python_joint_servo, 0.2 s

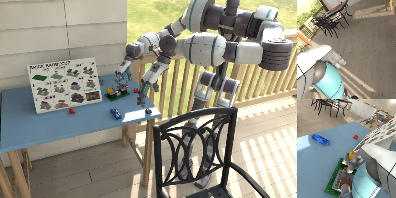R joints -42 34 39 123 54 -46 13, 302 -560 853, 10 19 -98, 95 -31 4, 20, tips 25 29 134, 26 85 136, 9 54 84. L joints 106 18 -99 102 -124 80 -90, 682 -127 1127, 0 0 -100, -100 0 0, 119, tips 21 14 152, 30 -130 154, 6 -130 154. Torso joints 553. Base. Camera 1585 393 1803, -72 -42 -56, -54 84 7
right.servo_j([-0.729, 0.601, 0.681, 2.146, 0.939, -0.806, 0.226])
right.gripper.move(0.020)
right.move_thumb(0.025, 0.029, 0.134)
right.move_index(0.026, 0.085, 0.136)
right.move_middle(0.009, 0.054, 0.084)
left.servo_j([1.855, 0.312, -1.724, 1.784, -2.156, 1.394, -1.576])
left.gripper.move(0.119)
left.move_thumb(0.021, 0.014, 0.152)
left.move_index(0.030, -0.130, 0.154)
left.move_middle(0.006, -0.130, 0.154)
torso.move(0.553)
base.move(0.000, 0.000, 0.000)

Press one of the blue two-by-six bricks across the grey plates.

right.servo_j([-0.611, 0.615, 0.615, 2.186, 0.776, -0.917, 0.370])
right.gripper.move(0.030)
right.move_thumb(0.024, 0.023, 0.134)
right.move_index(0.024, 0.092, 0.135)
right.move_middle(0.009, 0.054, 0.091)
left.servo_j([1.854, 0.312, -1.724, 1.781, -2.156, 1.393, -1.577])
